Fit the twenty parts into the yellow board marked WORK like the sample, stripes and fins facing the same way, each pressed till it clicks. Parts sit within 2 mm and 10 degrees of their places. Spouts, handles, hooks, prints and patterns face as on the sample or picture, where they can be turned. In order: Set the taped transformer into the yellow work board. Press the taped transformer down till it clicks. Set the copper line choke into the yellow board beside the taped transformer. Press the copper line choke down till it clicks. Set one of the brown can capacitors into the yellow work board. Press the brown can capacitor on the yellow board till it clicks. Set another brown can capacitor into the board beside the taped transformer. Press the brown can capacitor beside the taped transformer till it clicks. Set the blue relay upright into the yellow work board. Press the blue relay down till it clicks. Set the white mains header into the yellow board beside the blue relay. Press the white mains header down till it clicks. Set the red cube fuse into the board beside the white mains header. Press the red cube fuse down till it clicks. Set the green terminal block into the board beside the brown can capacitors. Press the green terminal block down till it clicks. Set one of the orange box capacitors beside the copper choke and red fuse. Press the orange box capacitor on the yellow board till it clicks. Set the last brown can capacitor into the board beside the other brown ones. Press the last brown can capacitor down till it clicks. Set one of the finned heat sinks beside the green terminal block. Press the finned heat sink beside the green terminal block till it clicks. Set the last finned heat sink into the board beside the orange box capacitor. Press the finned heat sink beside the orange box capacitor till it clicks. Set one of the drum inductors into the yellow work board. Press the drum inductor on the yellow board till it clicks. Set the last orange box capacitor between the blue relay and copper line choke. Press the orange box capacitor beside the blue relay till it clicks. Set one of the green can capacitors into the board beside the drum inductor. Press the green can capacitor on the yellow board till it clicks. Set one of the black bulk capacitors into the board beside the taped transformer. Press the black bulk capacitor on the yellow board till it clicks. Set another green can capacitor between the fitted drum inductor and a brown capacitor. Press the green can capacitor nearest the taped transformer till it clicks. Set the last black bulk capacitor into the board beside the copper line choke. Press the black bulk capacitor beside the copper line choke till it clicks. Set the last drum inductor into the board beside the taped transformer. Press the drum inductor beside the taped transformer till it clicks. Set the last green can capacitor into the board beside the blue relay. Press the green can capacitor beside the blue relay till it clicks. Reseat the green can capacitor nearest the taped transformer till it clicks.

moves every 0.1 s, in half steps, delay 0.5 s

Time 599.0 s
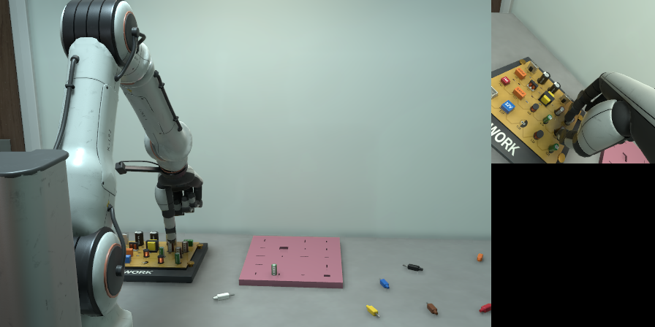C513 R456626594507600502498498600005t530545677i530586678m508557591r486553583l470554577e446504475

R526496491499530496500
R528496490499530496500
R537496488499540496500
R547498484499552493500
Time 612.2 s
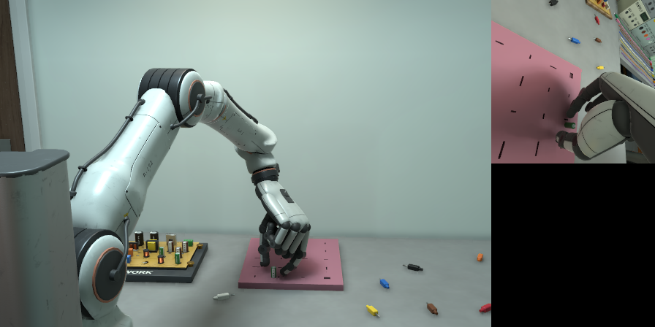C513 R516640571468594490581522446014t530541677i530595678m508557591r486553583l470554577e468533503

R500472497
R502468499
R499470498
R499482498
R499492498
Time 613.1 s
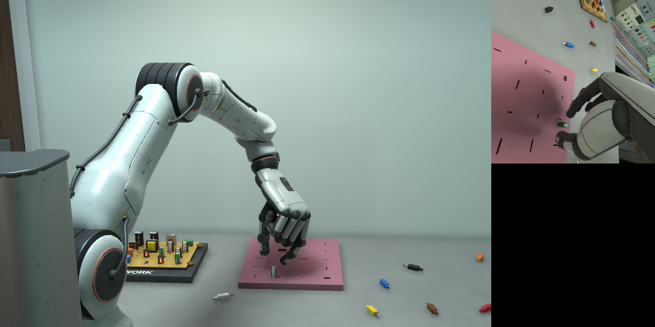C513 R516632571468594491581522446014t530541677i530595678m508557591r486553583l470554577e468530501

Ri500506500
hold
hold
hold
hold
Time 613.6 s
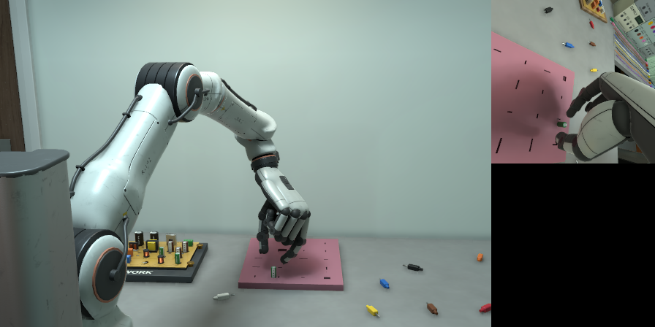C513 R516632571468594490581522446026t530532677i530600678m508557591r486553583l470554577e468530501

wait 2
R500498500502486496500
R500498500505472493500
R498498501508460494500
R498498501509452495500
R498498501510450494500
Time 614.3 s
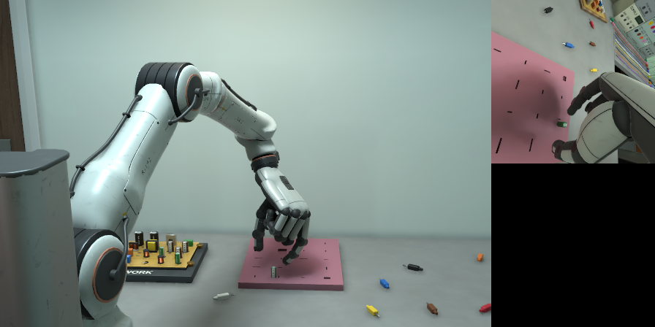C513 R516632571468594490581522446035t530524677i530602678m508557591r486553583l470554577e468530501

R498498501510450494500
R498498501512450495500
R498498501512450495500
R500498500513450497500
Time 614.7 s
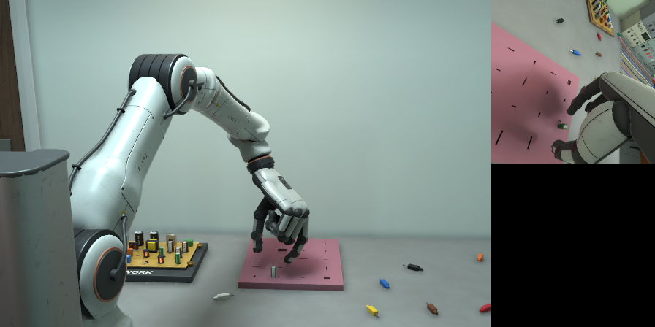C513 R516632571474596487592521467035t530523677i530602678m508557591r486553583l470554577e464523496

R502500499513450500500
R503500497513450500500
R502498499514450501500
R502498499514450504500
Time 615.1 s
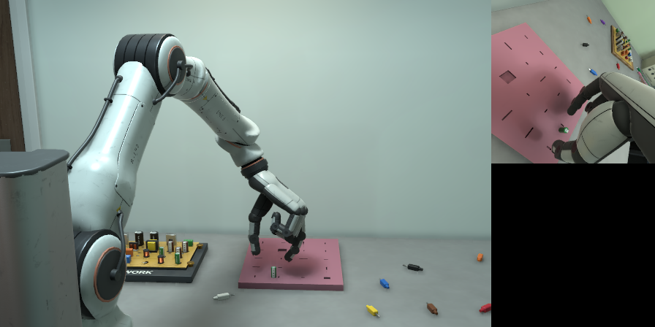C513 R516632572483597485598518506035t530523677i530602678m508557591r486553583l470554577e461515488

R502500499511450504500
R502500499508456504500
R503498500508462504500
R503498500508464504500
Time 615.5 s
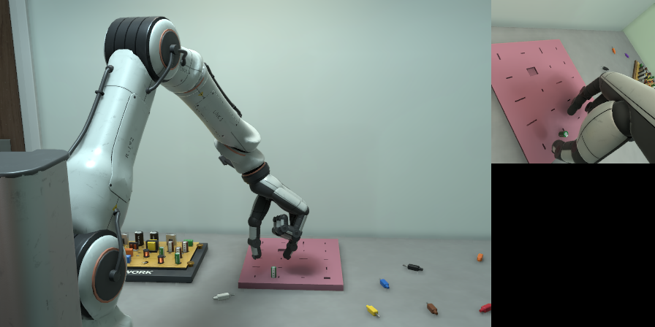C513 R517633573489599487588516545035t530523677i530602678m508557591r486553583l470554577e461510480

R504498499505464503500
R502498499504464502500
R500498500503462500500
R500500500503462500500
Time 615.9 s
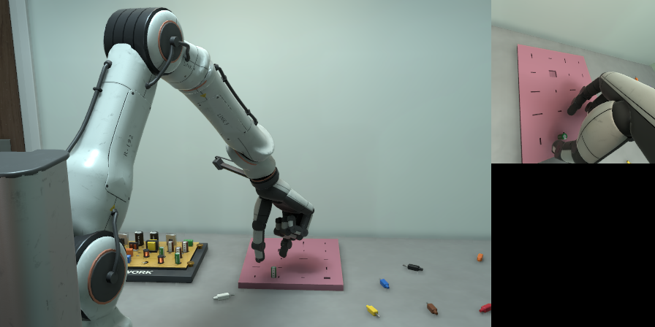C513 R517633573491599490567514573035t530523677i530602678m508557591r486553583l470554577e463508476

R501500502504462502500
R501498502504464502500
R501498502504470502500
R500500500504482502500
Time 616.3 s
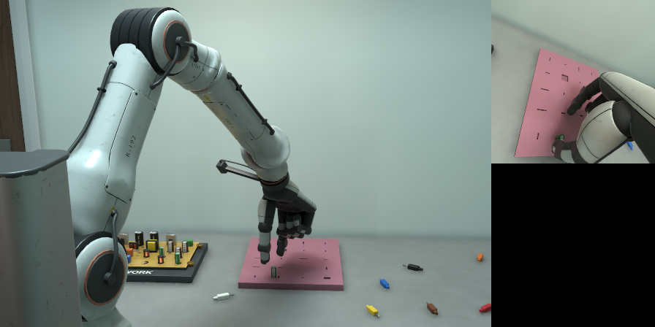C513 R518633573493599490543512589035t530523677i530602678m508557591r486553583l470554577e466509476

hold
R499496498501498502500
hold
hold
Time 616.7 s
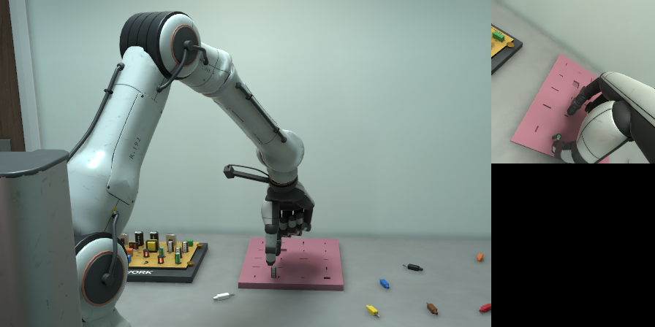C513 R518633574497599490517510598035t530523677i530602678m508557591r486553583l470554577e470510477

hold
hold
hold
R497498497
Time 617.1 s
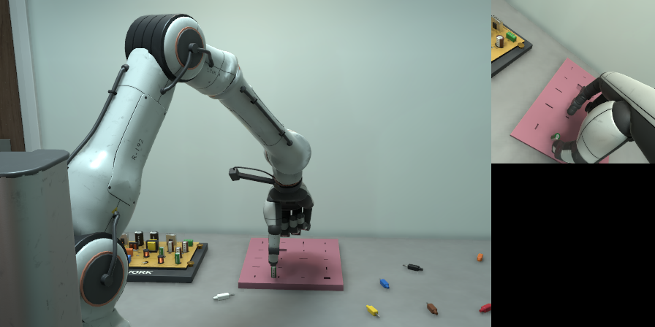C513 R518633574497600491511509599035t530523677i530602678m508557591r486553583l470554577e470511477

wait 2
R500508500
R501520504497502500500
R500526503
R500524500
R500518497
R500514497
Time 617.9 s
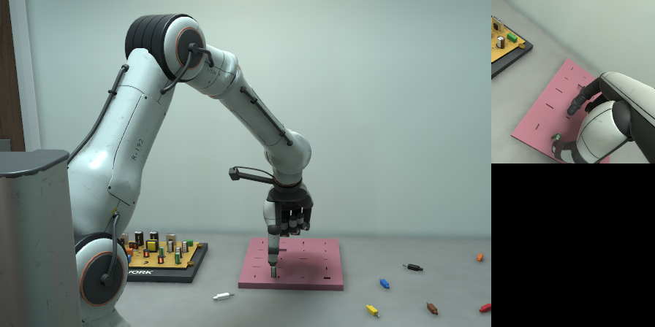C513 R518634574496600491511509599035t530523677i530602678m508557591r486553583l470554577e471511477

R499510498
R499504498
hold
hold
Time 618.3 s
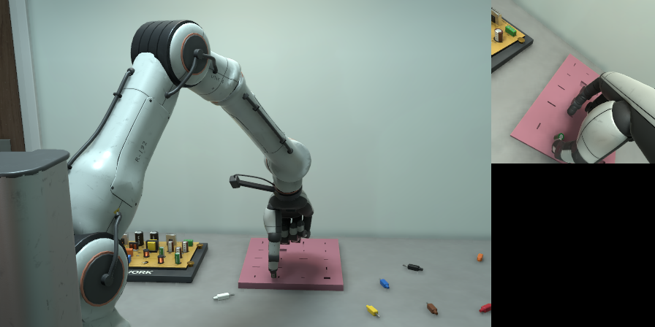C513 R518639575496599490512511599035t530523677i530602678m508557591r486553583l470554577e472513480

hold
hold
hold
hold
hold
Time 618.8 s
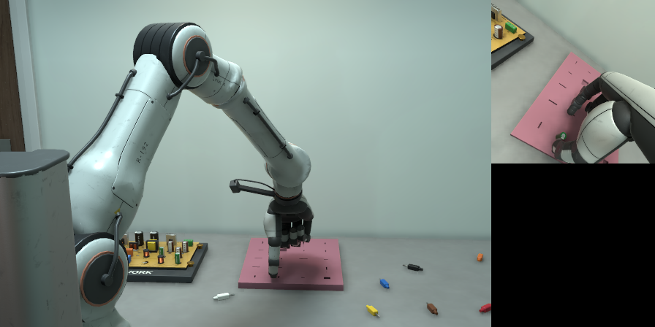C513 R518641575496599490512510599035t530523677i530602678m508557591r486553583l470554577e472514480

hold
hold
hold
hold
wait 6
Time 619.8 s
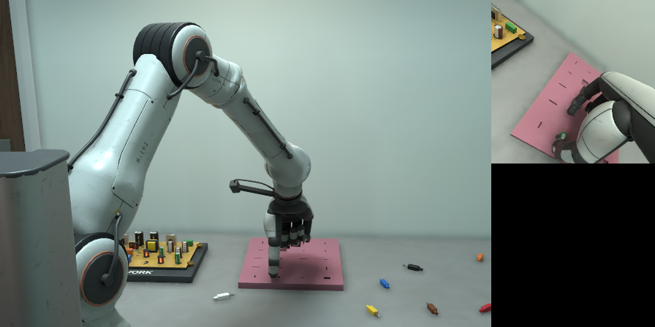C513 R518641575496599490512510599035t530523677i530602678m508557591r486553583l470554577e472514480

hold
hold
hold
hold
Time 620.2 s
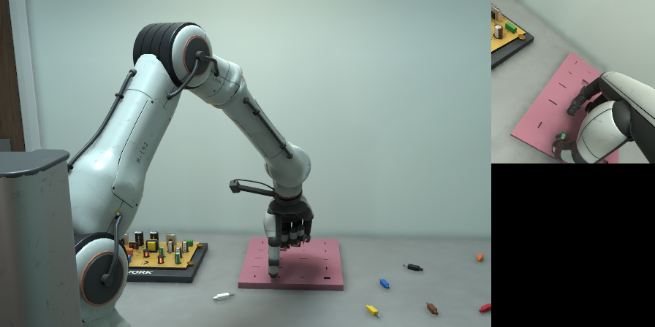C513 R518641575496599490512510599035t530523677i530602678m508557591r486553583l470554577e472514480

hold
hold
hold
R499500498
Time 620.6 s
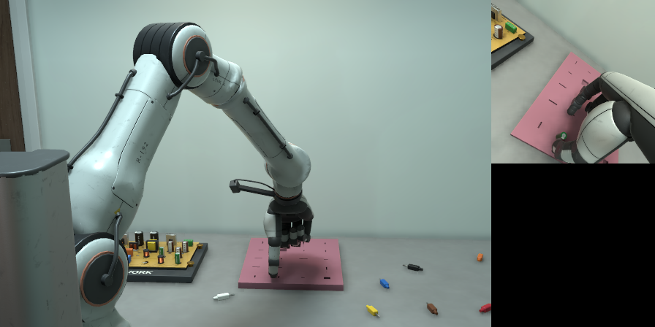C513 R518641575496599490512510599035t530523677i530602678m508557591r486553583l470554577e472514480

R499502498
R499504498
R499508498i500501500
R499510496i500503500
R499514496i501505500
Ri501506501
Rt500501500i501507501
Ri500506502
Ri500505501
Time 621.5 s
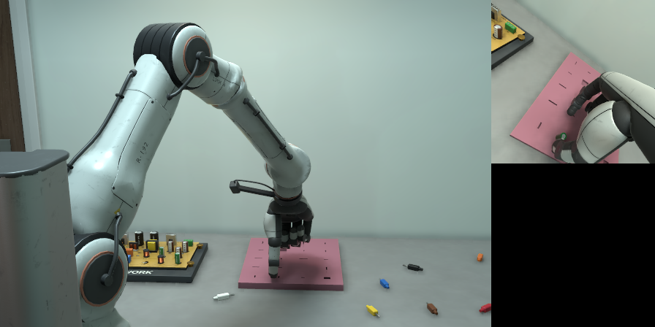C513 R519641575496600491512510599034t530523677i530600678m508557591r486553583l470554577e473514480

Ri499504501
Rt501501500i499504501
Ri498503501
Rt501502501
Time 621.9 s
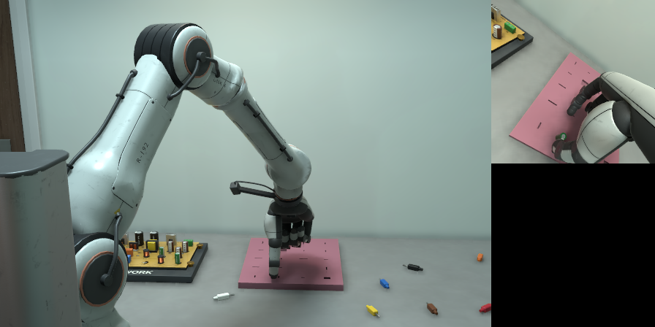C513 R519642575496600492512509599034t530524677i530600677m508557591r486553583l470554577e473514480

Rt503502501i499502502
hold
Rt503502500i501503502
Rt502502499i502507502
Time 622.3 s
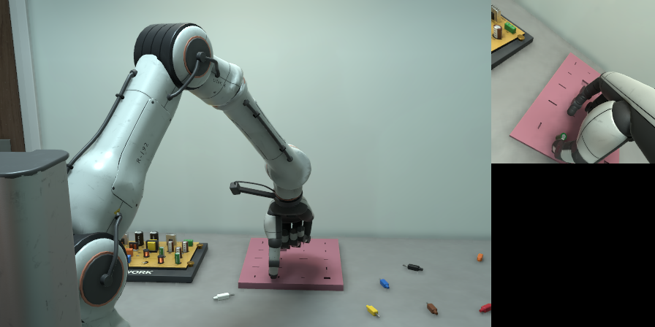C513 R519642575496600492512509599034t530524677i529600677m508557591r486553583l470554577e473514480

Rt502500498i503510501
R498514494t501499498i503511501
Rt499498498i501510501
Rt496499500i500512501
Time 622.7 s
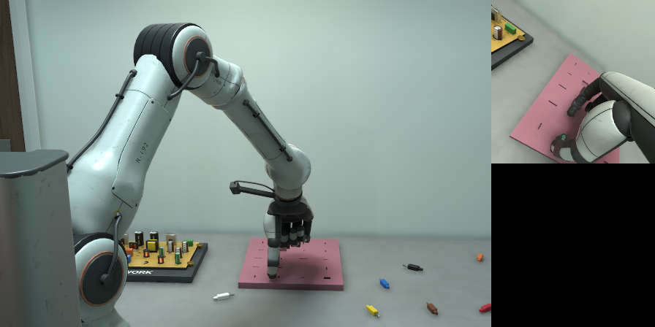C513 R518641575496600492512509599033t533524678i529599678m508557591r486553583l470554577e473514480

Rt495500501i498512501
Ri497513501
Rt498501501i496512501
Ri497511501
